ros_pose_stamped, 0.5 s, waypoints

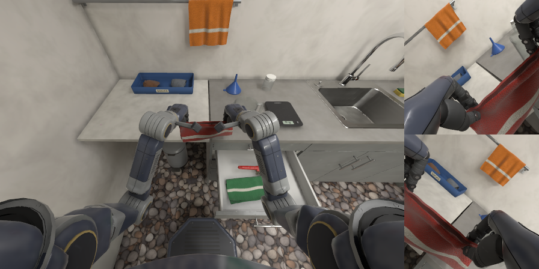R 515 -106 451, 30 8 -95, 93 17 31, 3, tips 15 35 125, 21 53 126, 4 53 126, -13 47 121, -28 49 110. L 516 75 450, 31 -7 -95, -93 17 -31, 1, tips 16 -36 125, 21 -52 126, 4 -51 126, -12 -47 122, -28 -49 110. Base. Head 0 52. Camera 108 1 883, 62 0 -79, 0 -100 0
right_pose: {position: {x: 0.5152, y: -0.1061, z: 0.4511}, orientation: {x: 0.630, y: 0.760, z: 0.128, w: 0.094}}
right_gripper: {position: 0.0025}
right_thumb: {thumb_x: 0.0155, thumb_y: 0.0354, thumb_z: 0.1246}
right_index: {index_x: 0.0211, index_y: 0.0526, index_z: 0.1263}
right_middle: {middle_x: 0.0043, middle_y: 0.0532, middle_z: 0.1263}
right_ring: {ring_x: -0.0125, ring_y: 0.0471, ring_z: 0.1213}
right_little: {little_x: -0.0279, little_y: 0.0489, little_z: 0.1096}
left_pose: {position: {x: 0.5159, y: 0.0751, z: 0.4499}, orientation: {x: -0.631, y: 0.759, z: -0.127, w: 0.096}}
left_gripper: {position: 0.0007}
left_thumb: {thumb_x: 0.0161, thumb_y: -0.0359, thumb_z: 0.1252}
left_index: {index_x: 0.0210, index_y: -0.0522, index_z: 0.1262}
left_middle: {middle_x: 0.0045, middle_y: -0.0510, middle_z: 0.1256}
left_ring: {ring_x: -0.0121, ring_y: -0.0475, ring_z: 0.1216}
left_little: {little_x: -0.0276, little_y: -0.0491, little_z: 0.1096}
base: {forward: 0.0000, left: 0.0000, turn_left: 0.000}
head: {pan: 0.001, tilt: 0.906}

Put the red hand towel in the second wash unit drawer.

right_pose: {position: {x: 0.5154, y: -0.1084, z: 0.4510}, orientation: {x: 0.629, y: 0.761, z: 0.127, w: 0.094}}
right_gripper: {position: 0.0000}
right_thumb: {thumb_x: 0.0195, thumb_y: 0.0677, thumb_z: 0.1093}
right_index: {index_x: 0.0193, index_y: 0.0312, index_z: 0.1165}
right_middle: {middle_x: 0.0052, middle_y: 0.0418, middle_z: 0.1200}
right_ring: {ring_x: -0.0125, ring_y: 0.0468, ring_z: 0.1211}
right_little: {little_x: -0.0278, little_y: 0.0488, little_z: 0.1096}
left_pose: {position: {x: 0.5160, y: 0.0733, z: 0.4500}, orientation: {x: -0.631, y: 0.760, z: -0.126, w: 0.095}}
left_gripper: {position: 0.0000}
left_thumb: {thumb_x: 0.0189, thumb_y: -0.0708, thumb_z: 0.1090}
left_index: {index_x: 0.0192, index_y: -0.0315, index_z: 0.1173}
left_middle: {middle_x: 0.0044, middle_y: -0.0426, middle_z: 0.1211}
left_ring: {ring_x: -0.0121, ring_y: -0.0473, ring_z: 0.1215}
left_little: {little_x: -0.0275, little_y: -0.0490, little_z: 0.1096}
base: {forward: -0.0175, left: -0.1410, turn_left: -0.001}
